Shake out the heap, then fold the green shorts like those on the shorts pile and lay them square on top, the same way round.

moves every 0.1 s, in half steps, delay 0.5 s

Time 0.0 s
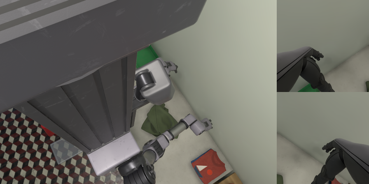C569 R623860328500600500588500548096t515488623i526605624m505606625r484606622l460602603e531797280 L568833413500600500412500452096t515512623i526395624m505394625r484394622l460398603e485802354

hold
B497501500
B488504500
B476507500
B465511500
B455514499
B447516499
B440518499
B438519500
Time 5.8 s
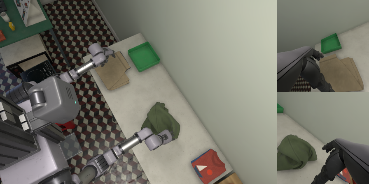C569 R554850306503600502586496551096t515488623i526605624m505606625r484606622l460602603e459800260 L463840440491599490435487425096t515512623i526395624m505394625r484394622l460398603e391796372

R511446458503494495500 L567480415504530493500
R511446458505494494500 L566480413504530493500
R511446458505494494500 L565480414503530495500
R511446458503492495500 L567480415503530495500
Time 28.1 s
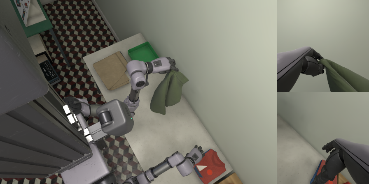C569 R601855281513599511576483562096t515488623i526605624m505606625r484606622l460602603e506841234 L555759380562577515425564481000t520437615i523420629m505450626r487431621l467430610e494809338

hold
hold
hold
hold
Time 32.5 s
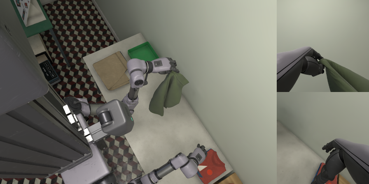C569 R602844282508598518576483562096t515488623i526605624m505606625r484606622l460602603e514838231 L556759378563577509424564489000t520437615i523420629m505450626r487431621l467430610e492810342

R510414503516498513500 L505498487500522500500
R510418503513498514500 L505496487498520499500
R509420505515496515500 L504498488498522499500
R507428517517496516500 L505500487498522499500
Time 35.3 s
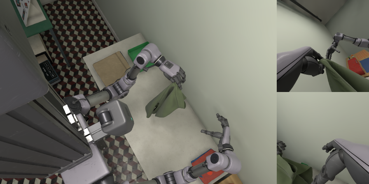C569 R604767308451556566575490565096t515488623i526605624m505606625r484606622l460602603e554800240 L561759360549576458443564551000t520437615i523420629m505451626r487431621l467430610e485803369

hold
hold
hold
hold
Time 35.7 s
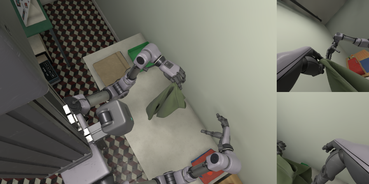C569 R604767308451556566575490565096t515488623i526605624m505606625r484606622l460602603e554800240 L561759360549576458443564551000t520437615i523420629m505451626r487431621l467430610e485803369

hold
hold
hold
hold
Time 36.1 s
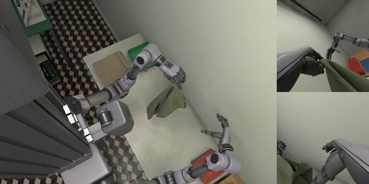C569 R604767308451556566575490565096t515488623i526605624m505606625r484606622l460602603e554800240 L561759360549576458443564551000t520437615i523420629m505451626r487431621l467430610e485803369

hold
hold
hold
hold
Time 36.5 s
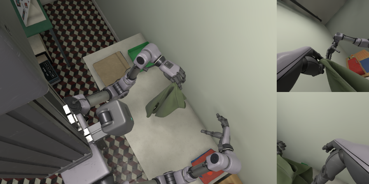C569 R604767308451556566575490565096t515488623i526605624m505606625r484606622l460602603e554800240 L561759360549576458443564551000t520437615i523420629m505451626r487431621l467430610e485803369

hold
hold
hold
hold
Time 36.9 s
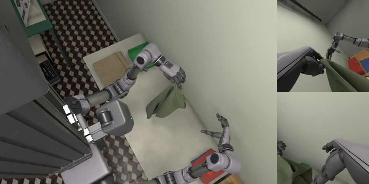C569 R604767308451556566575490565096t515488623i526605624m505606625r484606622l460602603e554800240 L561759360549576458443564551000t520437615i523420629m505451626r487431621l467430610e485803369

hold
hold
hold
hold
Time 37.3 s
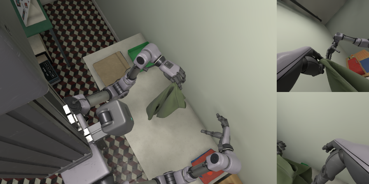C569 R604767308451556566575490565096t515488623i526605624m505606625r484606622l460602603e554800240 L561759360549576458443564551000t520437615i523420629m505451626r487431621l467430610e485803369

hold
hold
hold
hold
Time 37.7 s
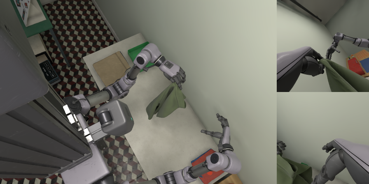C569 R604767308451556566575490565096t515488623i526605624m505606625r484606622l460602603e554800240 L561759360549576458443564551000t520437615i523420629m505451626r487431621l467430610e485803369

hold
hold
hold
hold
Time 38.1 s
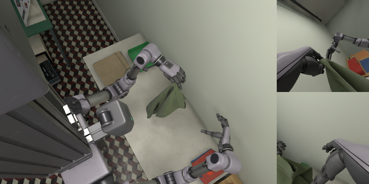C569 R604767308451556566575490565096t515488623i526605624m505606625r484606622l460602603e554800240 L561759360549576458443564551000t520437615i523420629m505451626r487431621l467430610e485803369

hold
hold
hold
hold
hold
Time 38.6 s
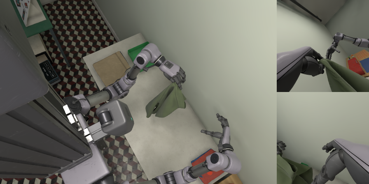C569 R604767308451556566575490565096t515488623i526605624m505606625r484606622l460602603e554800240 L561759360549576458443564551000t520437615i523420629m505451626r487431621l467430610e485803369

hold
hold
hold
hold
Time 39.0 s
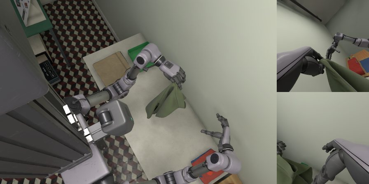C569 R604767308451556566575490565096t515488623i526605624m505606625r484606622l460602603e554800240 L561759360549576458443564551000t520437615i523420629m505451626r487431621l467430610e485803369

hold
R483500516498498499500t500501500i500499500m500499500r500499500l500499500
R466502530496498500500t500504501i500496501m500495500r500496500l501497502
R460504538494498499500t500507501i499493501m500492500r501492500l501495503
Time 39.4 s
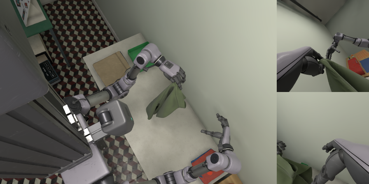C569 R604767308451556566575490565096t515488623i526605624m505606625r484606622l460602603e554800240 L561759360549576458443564551000t520437615i523420629m505451626r487431621l467430610e485803369

R460504538494496499500t500509501i499491501m500490500r501490500l502493503
R460504538494496499500t500510500i499490500m500490500r501490500l502493503
R459504535494496499500t500511500i499490500m500490500r501490500l501495502
R458504537494496499500t500506501i500499500m500498500r500495500l500498501
R460504538494496499500t501523499i499490500m500493499r500496500l501498501
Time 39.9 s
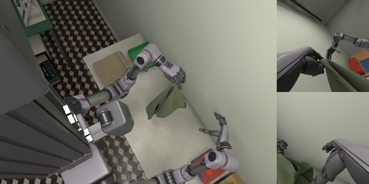C569 R600767311450557565575491566096t515490623i526603625m505604625r484604622l461601604e553801243 L561759360549576458443564551000t520437615i523420629m505451626r487431621l467430610e485803369

R460504538494496499500t500502500i500498500m500497500
R463504532494496499500i500498499
R475502521496498500500
hold
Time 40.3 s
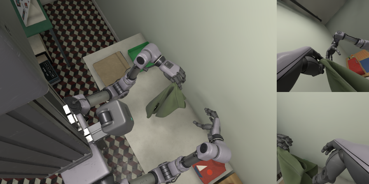C569 R592768319449561561573493568073t515502624i524590626m505591625r485591622l463590609e549803253 L561759360549576458443564551000t520437615i523420629m505451626r487431621l467430610e485803369

hold
hold
hold
hold
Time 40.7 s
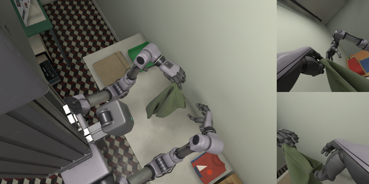C569 R583769327448564557571496570061t515510625i524586626m505587625r486588622l463588610e543804263 L561759360549576458443564551000t520437615i523420629m505451626r487431621l467430610e485803369

R489510512
R478520525
R471526530
R474526527
R474526527
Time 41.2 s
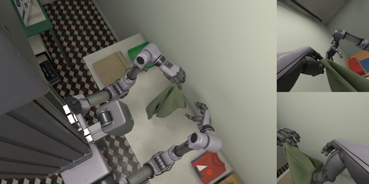C569 R582769328448564556571497570065t515507625i524586625m505587625r486587622l463588610e542804265 L561759360549576458443564551000t520437615i523420629m505451626r487431621l467430610e485803369

R474526529
R474526529
R474524527
R483514516
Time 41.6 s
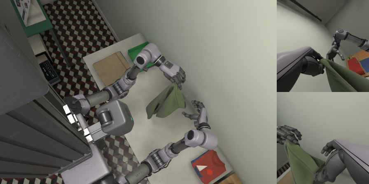C569 R578772332448564556571497570065t515507625i524586625m505587625r486587622l463588610e538806269 L561759360549576458443564551000t520437615i523420629m505451626r487431621l467430610e485803369

R495504506
hold
hold
hold
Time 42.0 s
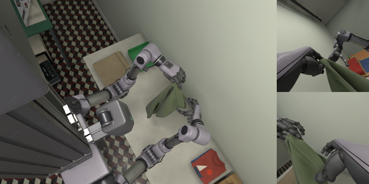C569 R573778338448564556571497570065t515507625i524586625m505587625r486587622l463588610e529809276 L561759360549576458443564551000t520437615i523420629m505451626r487431621l467430610e485803369

hold
Rt500501500i500496500m500498500r500498500l500499500
Rt500504500i499494500m500495500r500495500l501496500
Ri499494501m500495500
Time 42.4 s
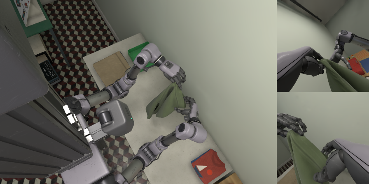C569 R571780340448564556571497570065t515507625i524586625m505587625r486587622l463588610e526810278 L561759360549576458443564551000t520437615i523420629m505451626r487431621l467430610e485803369

Rt500504500i499495500m500495500r500495500l501497500
Rt500504500i500495500m500495500r500495500l501496500
Rt500504500i500495500m500495500r500495500
Rt500504500i500495500m500495500r500495500l501497500
Rt500504500i500495500m500495500r500495500l501497500
Rt500504500i500495500m500495500r500495500l501497500
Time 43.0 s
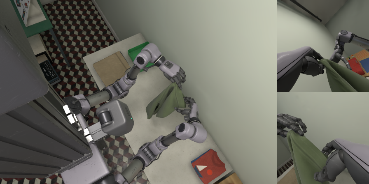C569 R571780340448564556571497570057t515510625i524581625m505583625r486583622l464584610e526810278 L561759360549576458443564551000t520437615i523420629m505451626r487431621l467430610e485803369

Rt500504500i500495500m500495500r500495500l501497500
Rt500505500i500495500m500495500r500495500l501497500
Rt500505500i500495500m500495500r500495500l501497500
Rt500505500i500495500m500495500r500495500l501497500
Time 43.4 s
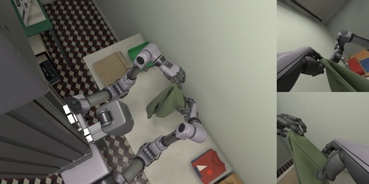C569 R571780340448564556571497570046t515514625i523575625m505577625r487577622l465580610e526810278 L561759360549576458443564551000t520437615i523420629m505451626r487431621l467430610e485803369

Rt500505500i500495500m500495500r500495500l501497500
Rt500505500i500495500m500495500r500495500l501496500
Rt500505500i500495500m500495500r500495500l501496500
Rt500506500i500495500m500495500r500495500l501496500
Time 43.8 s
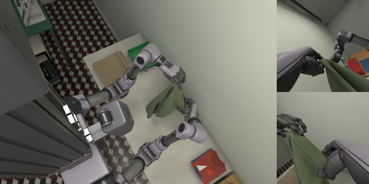C569 R571780340448564556571497570035t515519625i522568625m505570625r487571622l466576610e526810278 L561759360549576458443564551000t520437615i523420629m505451626r487431621l467430610e485803369

Rt500506500i499495500m500495500r500495500l501495500
Rt500506500i499494500m500495500r500494500l501494500
Rt500506500i499494500m500495500r500494500l501494500
Rt500506500i499494500m500495500r501494500l501493500
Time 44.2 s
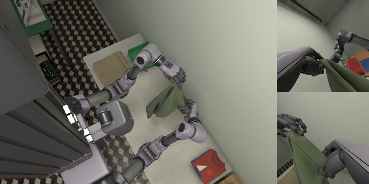C569 R571780340448564556571497570022t515525625i522562625m505564625r488564622l467571610e526810278 L561759360549576458443564551000t520437615i523420629m505451626r487431621l467430610e485803369

Rt500506500i499494499m500494500r501494500l501493500
Rt500507500i500495499m500494500r501494500l501493499
Rt500508499m500494499r500495499l501493499
Rt500509498m500498499l501493500
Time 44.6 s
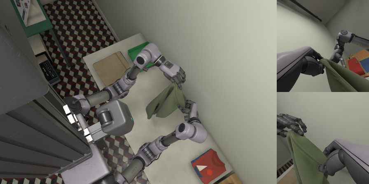C569 R571780340448564556571497570009t515532625i521555626m505558626r488558622l468565610e526810278 L561759360549576458443564551000t520437615i523420629m505451626r487431621l467430610e485803369

Rt503528489i499485494m500493496l501494500
Rt506543477i498475488m500488493
Rt508550468i498470484m500485491
hold
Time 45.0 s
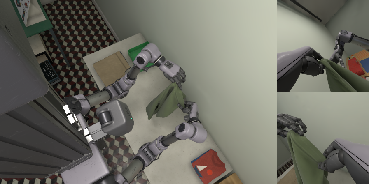C569 R571780340448564556571497570000t515536626i521552626m505551626r489550622l470556610e526810278 L561759360549576458443564551000t520437615i523420629m505451626r487431621l467430610e485803369

hold
hold
hold
hold
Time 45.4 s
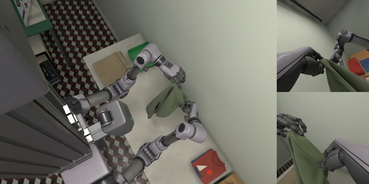C569 R571780340448564556571497570000t515539625i521551626m505551626r489547621l472549609e526810278 L561759360549576458443564551000t520437615i523420629m505451626r487431621l467430610e485803369

R508474497501504494500t509547469 L504500500
R516448495503508486500 L510500498
R519434494503510481500 L512500499
R519436494502512483500 L512500499
R519436494502512483500 L512500499
R520434492502510483500 L513500498
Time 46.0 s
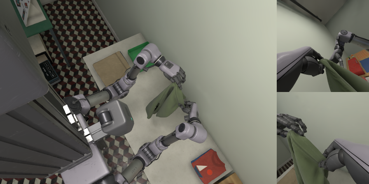C569 R571779340448564556571497570000t514540625i521551626m505551626r489547621l472548609e526810278 L561759360549576458443564551000t520437615i523420629m505451626r487431621l467430610e485803369

R519436494502510483500 L513502498
R519438494502512483500 L510502498
R519436494502512483500 L512502499
R519442494501510485500 L512502499
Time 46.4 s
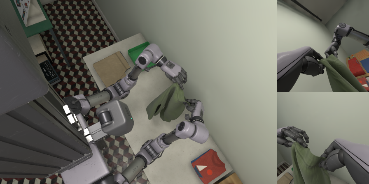C569 R575766339461569561576486564000t514540625i521551626m505551626r489547621l472548609e529804281 L563759360549576458443564550000t520437615i523420629m505451626r487431621l467430610e486802368

R511462497501506489500
hold
hold
hold
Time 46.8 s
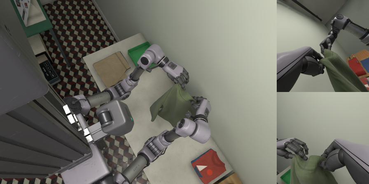C569 R580753337475572564578476558000t514540625i521551626m505551626r489547621l472548609e533796284 L566760359549576458443565551000t520437615i523420629m505451626r487431621l467430610e487801366

hold
hold
hold
hold
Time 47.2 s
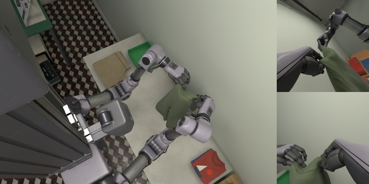C569 R582746337482573566578471555000t513540625i521551626m505551626r489547621l472548609e535790285 L567760359549576457443565550000t520437615i523420629m505451626r487431621l467430610e488801366

hold
hold
hold
hold
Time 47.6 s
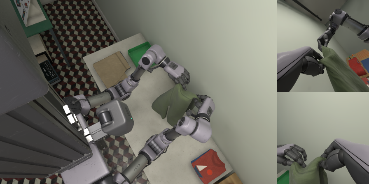C569 R582746337482573566578470555000t513540625i521551626m505551626r489547621l472548609e534791285 L567760359549576458443565550000t520437615i523420629m505451626r487431621l467430610e488801366

hold
hold
hold
hold
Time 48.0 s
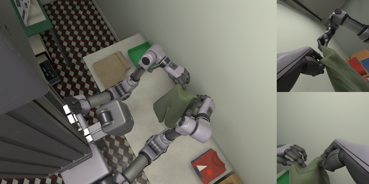C569 R582746337482573566578470555000t513540625i521551626m505551626r489547621l472548609e534791285 L567760359549576458443565550000t520437615i523420629m505451626r487431621l467430610e488801366

hold
hold
hold
hold
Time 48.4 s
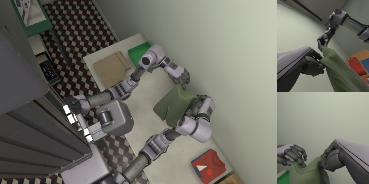C569 R582746337482573566578470555000t513540625i521551626m505551626r489547621l472548609e534791285 L567760359549576458443565550000t520437615i523420629m505451626r487431621l467430610e488801366

hold
hold
hold
hold
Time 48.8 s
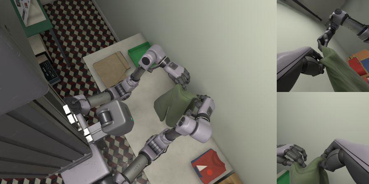C569 R582746337482573566578470555000t513540625i521551626m505551626r489547621l472548609e534791285 L567760359549576458443565550000t520437615i523420629m505451626r487431621l467430610e488801366

hold
hold
hold
hold
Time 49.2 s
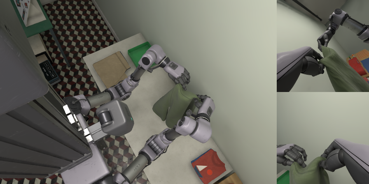C569 R582746337482573566578470555000t513540625i521551626m505551626r489547621l472548609e535791285 L567760359549576458443565550000t520437615i523420629m505451626r487431621l467430610e488801366

hold
hold
hold
hold
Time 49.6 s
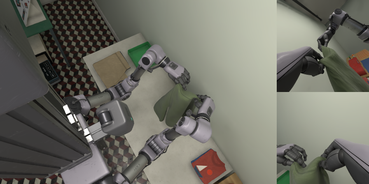C569 R582746337482573566578470555000t513540625i521551626m505551626r489547621l472548609e535791285 L567760359549576458443565550000t520437615i523420629m505451626r487431621l467430610e488801366

hold
hold
hold
hold
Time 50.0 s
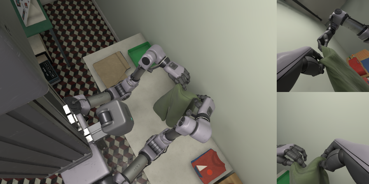C569 R582746337482573566578470555000t513540625i521551626m505551626r489547621l472548609e535791285 L567760359549576458443565550000t520437615i523420629m505451626r487431621l467430610e488801366

hold
hold
Lt500485489i500507500m500512493r500499501l500498500
Lt497509503i500501499m500493499r499493501l499494501
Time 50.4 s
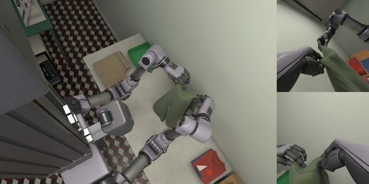C569 R582746337482573566578470555000t513540625i521551626m505551626r489547621l472548609e535791285 L567760359549576458443565550000t520437615i523420629m505451626r487431621l467430610e488801366

Lt495542510i501495497m500473501r499485501l497487501
Lt495554510i501493497m500461501r499486500l497486500
Lt496554504i501493497m500466499r499489499l498492499
Lt498533498i500496499m500485499l499495499
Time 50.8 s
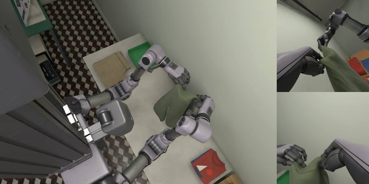C569 R582746337482573566578470555000t513540625i521551626m505551626r489547621l472548609e535791285 L567760359549576458443565550000t520437615i523420629m505451626r487430621l467430610e488801366

Lt499510499
Lt500497500m500501500
Lt500494501
Lt500496500
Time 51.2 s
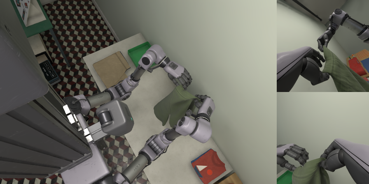C569 R582747337482573566578471555000t513540625i521551626m505551626r489547621l472548609e534791285 L567760359549576458443565550048t516480625i524414626m505420626r486416622l464415610e488801366

Lt500498500
hold
hold
hold
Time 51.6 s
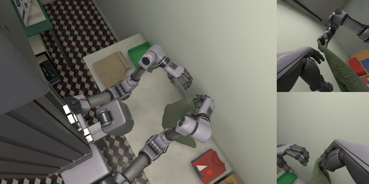C569 R582747337482573566578470555000t513541625i521551626m505551626r489547621l472548609e534791285 L567760359549576458443564550070t515497624i524412626m505412625r486412621l464413610e488801366

hold
hold
hold
L481492519503494504500
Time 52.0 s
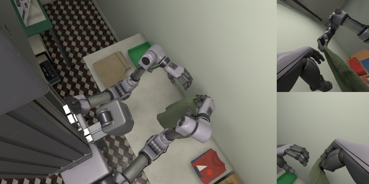C569 R582746337482573566578470555000t513541625i521551626m505551626r489547621l472548609e534791285 L567760359549576458443564550068t515494624i524412626m505412625r486412621l464413610e488801366

L463484540503486506500
L453478550503484506500
L453480550503484506500
L454480548505484507500
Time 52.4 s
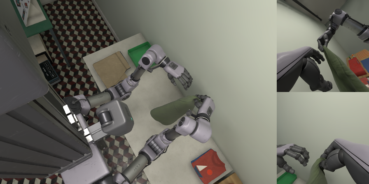C569 R582746337482573566578470555000t513541625i521551626m505551626r489547621l472548609e534791285 L567760359549576458443564550068t515494624i524412626m505412625r486412621l464413610e488801366

L456484549504484509500
L471508539494488511500
L484536530486492513500
L493552526480494517500
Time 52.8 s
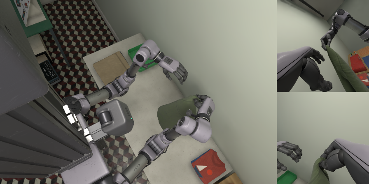C569 R582747337482573566578470555000t513541625i521551626m505551626r489547621l472548609e534791285 L560757367549579464436561546068t515494624i524412626m505412625r486412621l464413610e484800372

L495552527480492517500
L495552527480492517500
L492552528480492517500
L493550526480494517500
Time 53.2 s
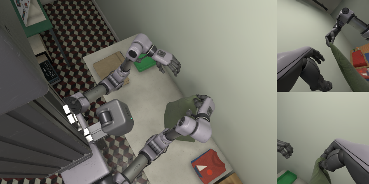C569 R582746337482573566578470555000t513541625i521551626m505551626r489547621l472548609e534791285 L552757377547582468427557539068t515494624i524412626m505412625r486412621l464413610e477799381

L493552526482494518500
L493552526482492518500
L492552528480492517500
L492552528480492517500
